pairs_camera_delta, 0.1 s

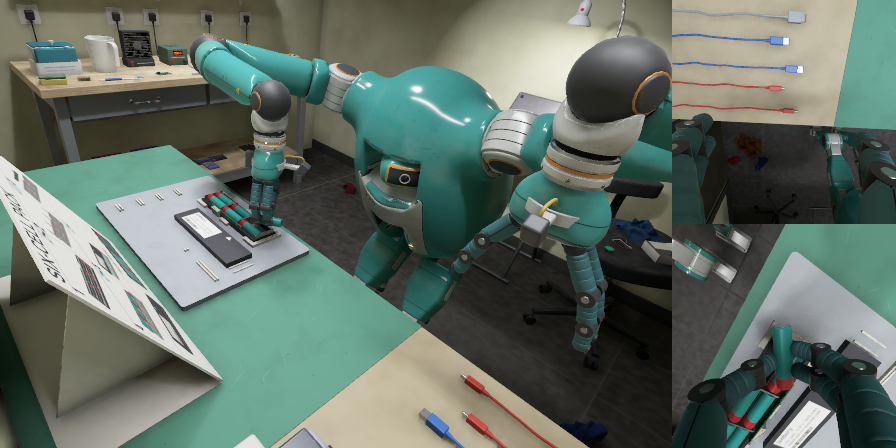R -144 -19 840, -12 87 47, -18 45 -88, 11, tips 0 -15 145, 12 14 147, -12 13 147. L 209 80 459, -10 85 52, -69 -44 57, 126, tips 0 75 145, 12 -74 147, -12 -74 147. Base. Camera 1324, 10 -85 -52

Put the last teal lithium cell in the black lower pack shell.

R: position x=-9 y=-7 z=+10 rotation rx=-8.5 ry=+15.1 rz=+12.2 grip=-11 thumb thumb_x=+0 thumb_y=+9 thumb_z=-4 index index_x=+0 index_y=-7 index_z=-2 middle middle_x=+0 middle_y=-7 middle_z=-3 | L: position x=+0 y=+0 z=+0
